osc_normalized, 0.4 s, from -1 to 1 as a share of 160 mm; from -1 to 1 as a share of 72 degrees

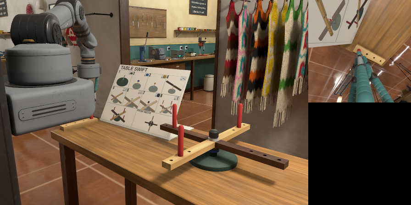R 481 474 85, -1 0 -100, -29 -96 0, 15. Base. Camera -197 -600 400, 70 67 -24, 69 -72 -1

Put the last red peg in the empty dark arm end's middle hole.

[0.000, -0.006, 0.156, 0.000, 0.000, 0.000, 1.00, 0.000, 0.000, 0.000]
